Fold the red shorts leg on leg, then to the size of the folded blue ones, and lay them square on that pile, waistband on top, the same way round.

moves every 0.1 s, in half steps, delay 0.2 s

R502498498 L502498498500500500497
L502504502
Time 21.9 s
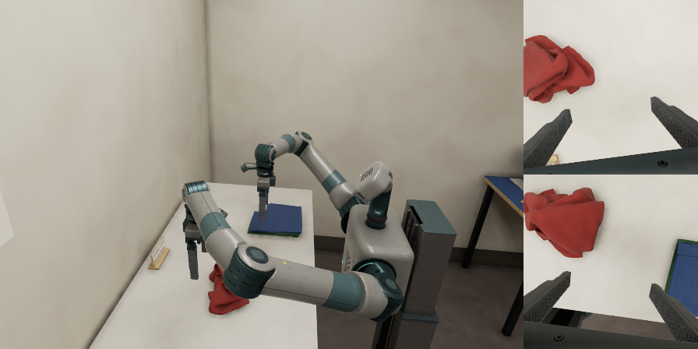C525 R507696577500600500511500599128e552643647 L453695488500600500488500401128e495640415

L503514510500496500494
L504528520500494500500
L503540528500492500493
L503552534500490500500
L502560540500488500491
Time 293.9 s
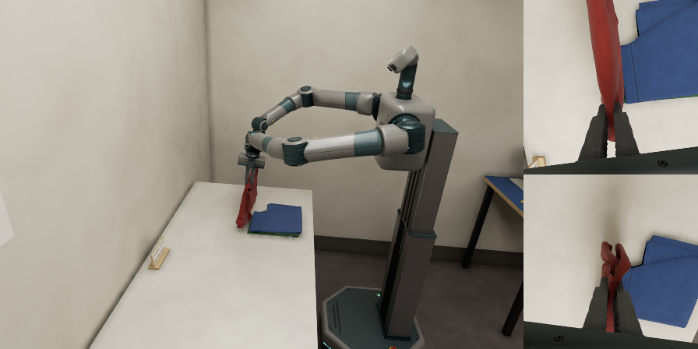C525 R495705695488599491599511489009e570609746 L490704649490599511599512489010e538623567

R534532495500500502500 L535532493
R536532495500500504500e507512507 L537532492500500502500e505516489
R537532492 L537534492e505516491
R538532494500500504500 L538532494502500504500
R540532494 L537532492502500504500
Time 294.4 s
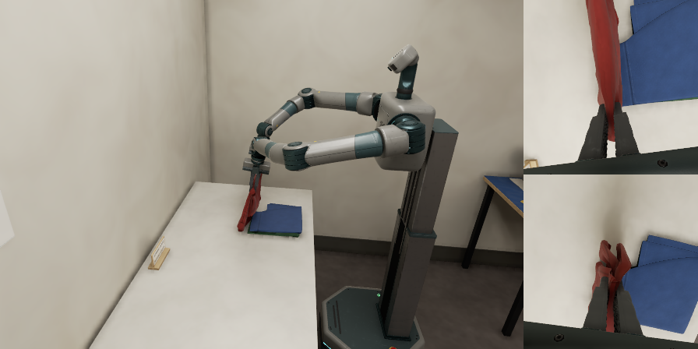C525 R502713694486599491599513489009e573612750 L496712648487599511598514489010e539627564

R540532494500500504500 L537532492500500504500
R540530494 L539532492500500504500
R541532492500500504500 L542532494500500504500
R544530494500500504500 L542532494500500504500
R546530494 L544530494500500504500
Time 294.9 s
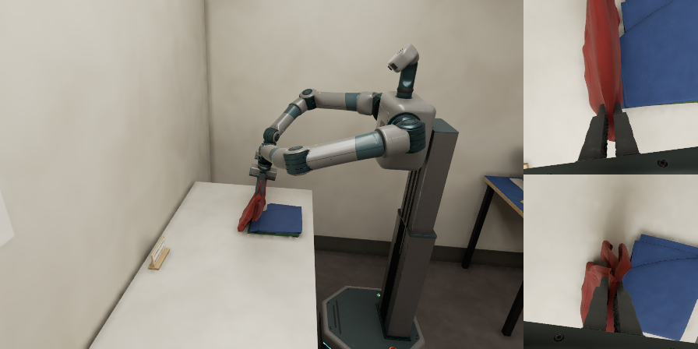C525 R509720693484598491598515489009e575615752 L503719647485598511598516489010e540631561

R546530494500500504500 L544530494500500504500
R543530492500500504500 L543530492
R544530494 L543530492502500504500
R546528494500500504500 L545530492502500504500
R546528494500500504500 L543530492
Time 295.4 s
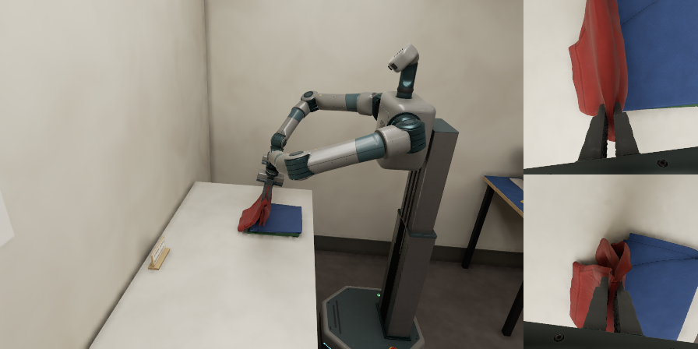C525 R517726692481598491598518489009e578618755 L511725646482598511598519489010e541634559

R543528492502500504500e509518505 L542528494500500504500
R543528492502500504500e509518505 L542528494500500504500
R542528494501500506500e508520503 L542528494501500506500
R542526494501500506500e513524507 L541526492501500506500
R540524494501500506500 L539524492501500506500
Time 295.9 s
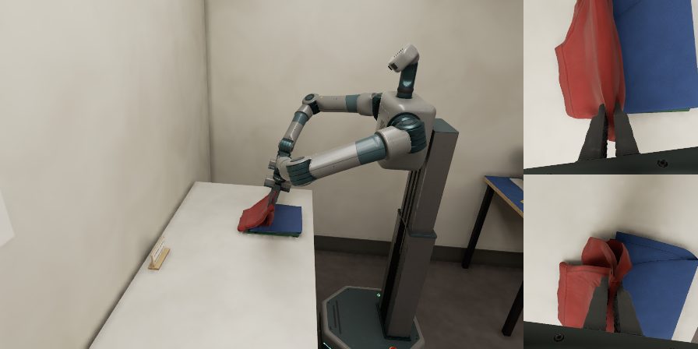C525 R526733691478597492597521489009e581623757 L520732645480597512597522489010e543640556

R542524494 L539524492501502506500
R540524494500500504500 L539524492
R538524494500500504500 L537524492500500504500
R538522494500500504500 L538524494500500504500
R536520495501500506500 L536522495500500504500
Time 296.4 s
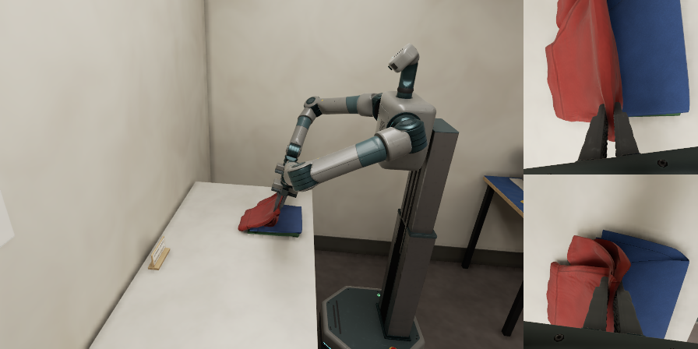C525 R534738691475597492596524489009e585628759 L527737644476596513596525489010e545645555

R536518495 L534518495501500506500
R534516495500500504500 L534516495
R531516493500500504500 L531516493500500504500
R529514493 L529516493500500504500
R528514495500500504500 L527514493
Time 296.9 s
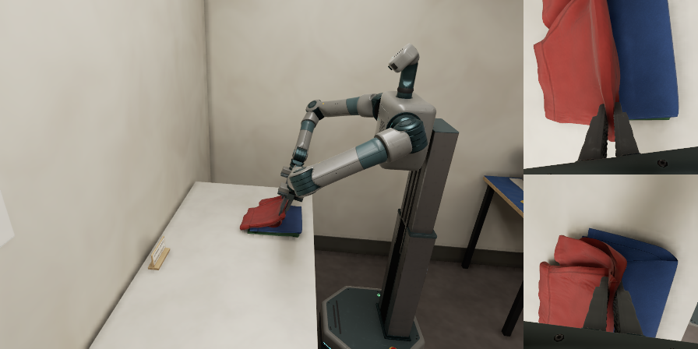C525 R540742690472596492596527489009e588632761 L534742644473596513595528489010e547649555

R526510496e506514499 L526512496500500504500
R524510498e504510500 L524510496
R522508496500500502500 L522508496
R520508498502500502500 L520508496500500502500
R518506496 L516506497e502504502
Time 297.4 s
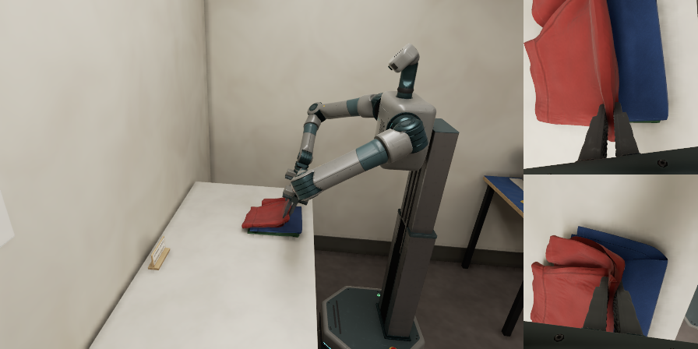C525 R545746689470595493595529489009e590636762 L539745643471595513595530489010e549653555

L512504497e500500502
R508500497500500502500
hold
hold
hold
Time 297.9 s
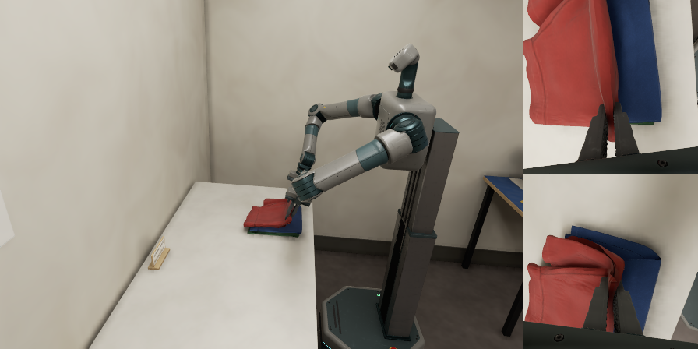C525 R547747689469595493595530490009e591638762 L541746643470595513594531489010e549654555

hold
R506500497 L506500497502500502500
R510502497 L510502497
R516506497500500502500 L518506494
R522506496 L522508496500500504500
R526508496 L526510496
